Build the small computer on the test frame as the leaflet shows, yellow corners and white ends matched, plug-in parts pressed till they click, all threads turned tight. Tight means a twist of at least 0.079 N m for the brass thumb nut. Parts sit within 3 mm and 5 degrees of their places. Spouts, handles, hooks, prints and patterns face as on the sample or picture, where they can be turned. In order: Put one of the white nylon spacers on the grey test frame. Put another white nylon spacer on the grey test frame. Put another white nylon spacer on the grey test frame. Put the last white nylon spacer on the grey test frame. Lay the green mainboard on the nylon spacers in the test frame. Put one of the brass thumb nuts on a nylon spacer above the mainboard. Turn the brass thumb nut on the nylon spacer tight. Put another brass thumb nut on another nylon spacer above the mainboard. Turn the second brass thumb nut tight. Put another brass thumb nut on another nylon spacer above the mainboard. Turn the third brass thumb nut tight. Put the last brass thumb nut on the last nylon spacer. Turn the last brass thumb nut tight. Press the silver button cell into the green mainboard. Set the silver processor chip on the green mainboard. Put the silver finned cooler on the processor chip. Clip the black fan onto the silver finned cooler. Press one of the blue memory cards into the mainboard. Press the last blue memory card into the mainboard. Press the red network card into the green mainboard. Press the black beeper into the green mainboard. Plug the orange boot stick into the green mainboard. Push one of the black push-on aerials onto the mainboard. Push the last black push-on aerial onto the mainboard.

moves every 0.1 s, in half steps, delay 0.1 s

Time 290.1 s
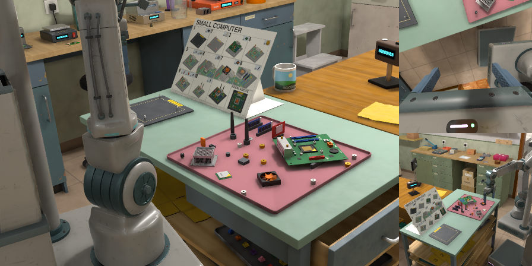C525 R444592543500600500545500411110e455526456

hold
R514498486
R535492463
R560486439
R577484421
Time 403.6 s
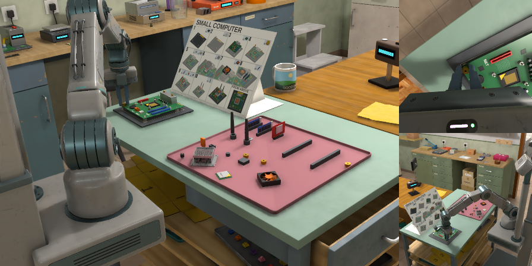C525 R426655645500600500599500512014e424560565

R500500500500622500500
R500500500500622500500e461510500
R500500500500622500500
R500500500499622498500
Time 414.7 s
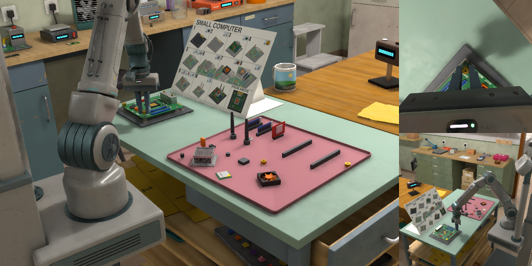C525 R448653615501600501401501513014e450543543

R499506498e511504502
R499508498e516506502
R499508498e516506502
R499508498e511504502
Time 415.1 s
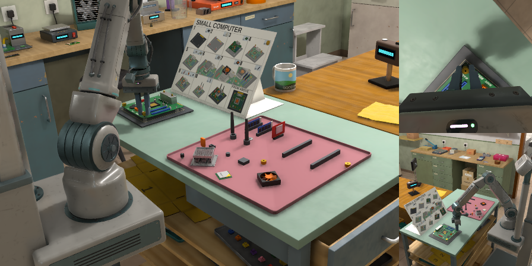C525 R448654615501600501401501513014e451544544

R500508500e511504502
hold
hold
R500502500498526501500
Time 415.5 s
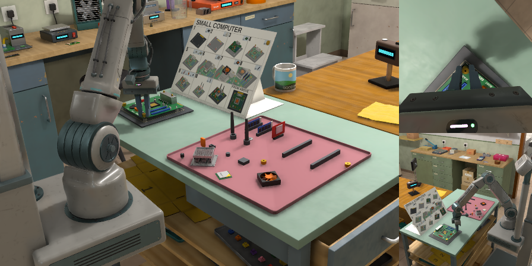C525 R448655615501600501401501513014e454545544

R500502500498556501500
R500502500500588500500
R500502500500610500500
R500502500501622502500
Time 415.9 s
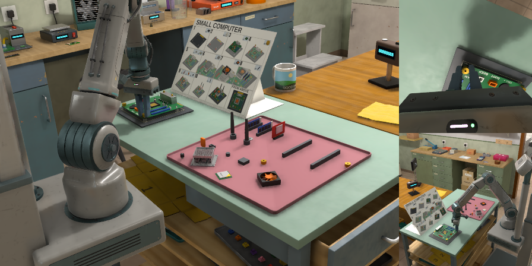C525 R448655615501600500416501555014e451544545

R500502500501624502500
R500502500500624500500e462496506
R500502500500624500500
R500502500500624500500
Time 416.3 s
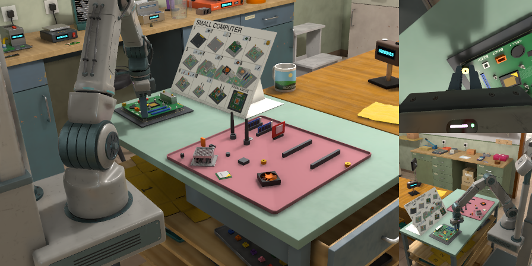C525 R448655615501600500488500599014e444543545

R500502500500624500500
R500502500500624500500
R500502500500624500500e461502504
R500502500500624500500
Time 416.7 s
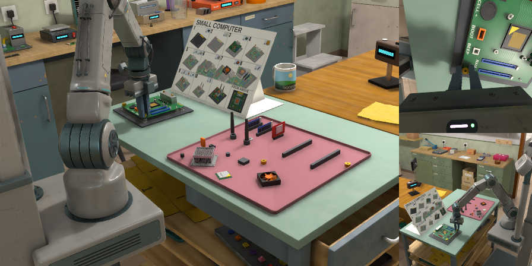C525 R448655615500600500568500573014e438543546

R500502500500624500500
R500502500500624500500
R501502502500624500500
R501502502500624500500
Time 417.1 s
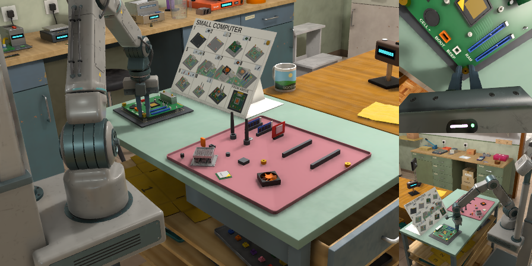C525 R448655615500600500600500494014e431544547

R501502502500624500500
R501502502499624498500e456508508
R501502502499624498500
R501502502499624498500
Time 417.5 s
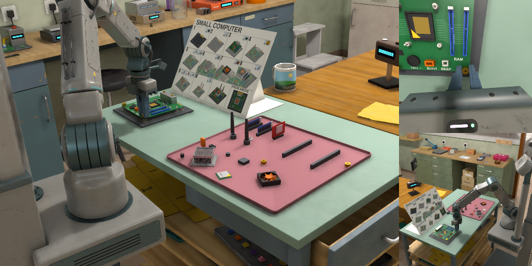C525 R447655615500600500560500420014e424545548

R501502502499624498500
R500502500500624500500e454516509
R500502500500624500500
R500502500499624498500
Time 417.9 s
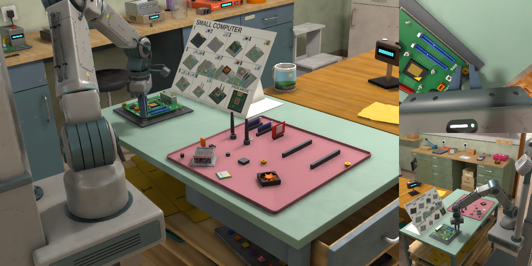C525 R447655615500600500477500403014e416547550

R500502500500624500500
R500502500500624500500
R500502500500622500500
R500502500500622500500e452532514
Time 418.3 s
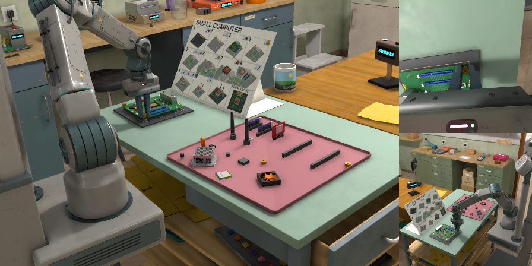C525 R447655615500600501410500456014e407551551

R500502500500620500500
R500502500500602500500
R500502500500572500510
R500502500500516500505
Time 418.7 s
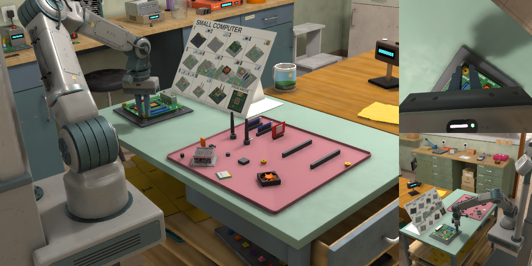C525 R447655615500600500405500531014e398556554

R500500500498462501500
R502498499498416501500
R503498501500390500500
R500500500500378500500e539474490
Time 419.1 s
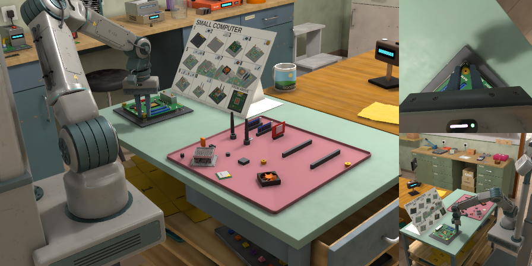C525 R448655615500600500400500499019e400555554

R500500500500378500500
R500500500500378500500
R500498500501376502500
R500498500501376502500
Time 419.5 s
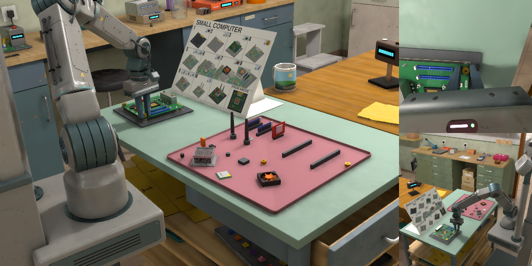C525 R448655615501600500437500423019e409550551

R500500500500378500500e538486492
R500500500500378500500
R499500498500376500500
R502498499500376500500
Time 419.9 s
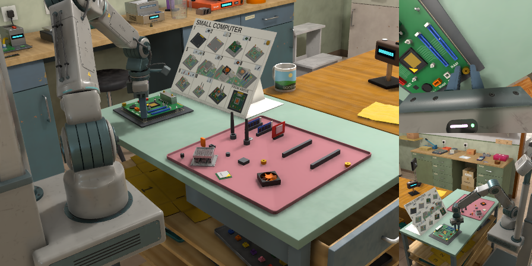C525 R447655615500600500519500402019e417547550

R500500500500378500500
R500500500500378500500e531494497
R499500498500376500500
R499500498500376500500
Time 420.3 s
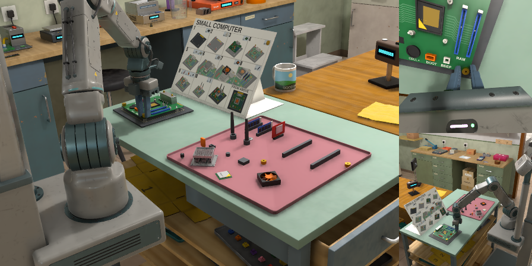C525 R448655615500600500587500451019e425544548

R500500500500378500500
R502500499500378500500
R500498500500376500500
R500500500500376500500e529498498
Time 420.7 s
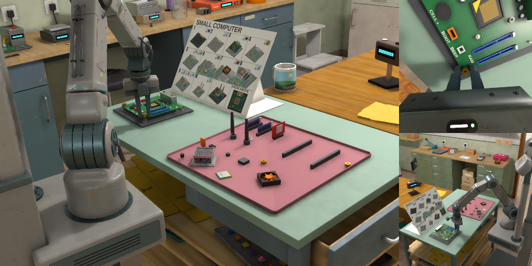C525 R448655615500600501593500536019e433543547

R500500500500376500500
R500500500500378500500
R502500499500378500500
R500500500500378500500
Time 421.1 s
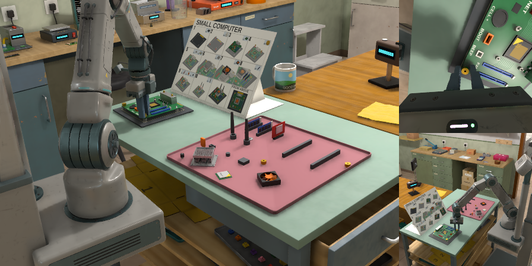C525 R448655615500600500533500595019e439543546

R499500498500376500500
R499500498500376500500e526504496
R500500500500376500500
R500500500500378500500
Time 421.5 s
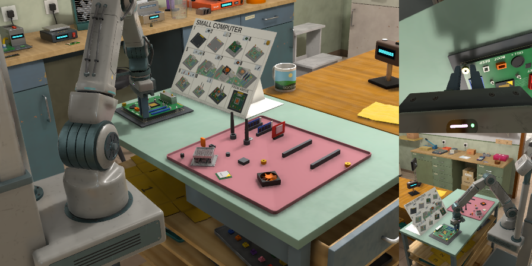C525 R447655615500600500448500585019e446544545

R502500499500382500500
R500500500500398500500
R498500501500422500500
R500500500500456500500
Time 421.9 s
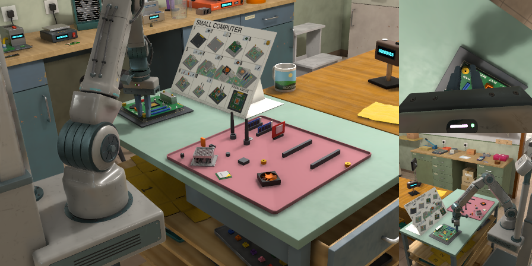C525 R447655615501600500403501525019e453545545

hold
hold
hold
R500500500500528500481
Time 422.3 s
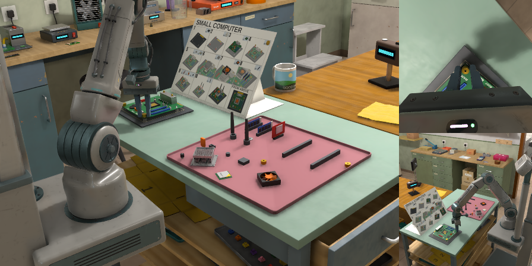C525 R448656615501600500401501512019e454545545

R500498500500558500500
R500498500500588500500e468492501
R500498500500610500500
R500498500500622500500
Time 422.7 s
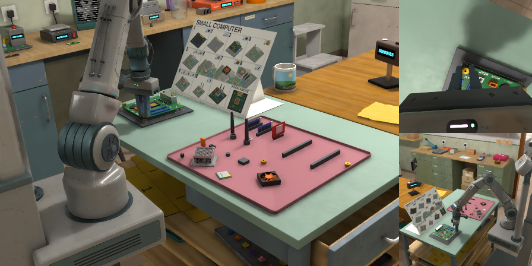C525 R448656615500600500416501555014e451545545

R500498500500624500500
R500498500500622500500
R500498500500622500500
R498498501500624500500e461496504
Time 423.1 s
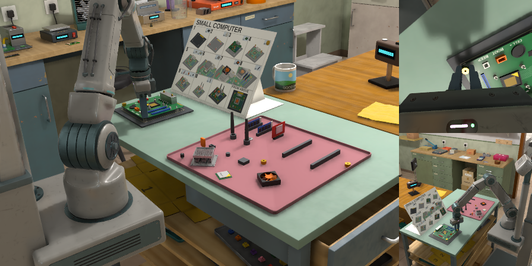C525 R448656615500600500488500599014e444544546

R498498501500624500500
R498498501500624500500
R500498500500622500500
R500498500500622500500
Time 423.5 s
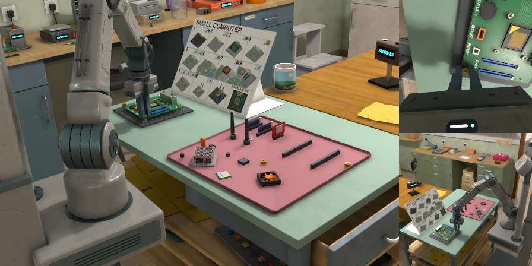C525 R448656615500600500569500572014e437543546

R500498500499624498500
R501498502499624498500e462504506
R501498502500624500500
R501498502500622500500
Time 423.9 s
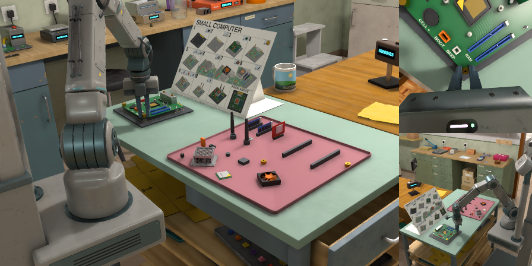C525 R447656615500600500600500494014e431544547

R500498500500624500500
R500498500500624500500e458510507
R500498500500624500500
R502498499500622500500
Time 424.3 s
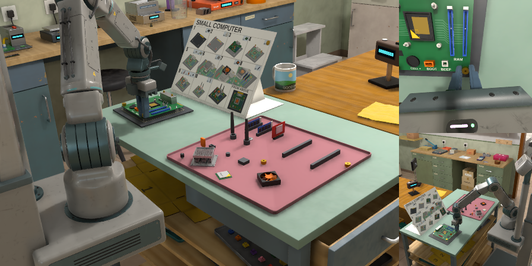C525 R447656615500600500559500419014e423545548

R502500499500622500500
R502500499500624500500
R502500499500624500500
R502500499500624500500e455520511
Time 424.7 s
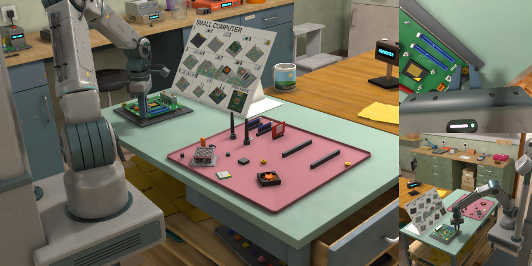C525 R447656615500600500476500403014e416547550

R502500499500624500500
R500500500500622500500
R500500500500622500500
R500500500500624500500
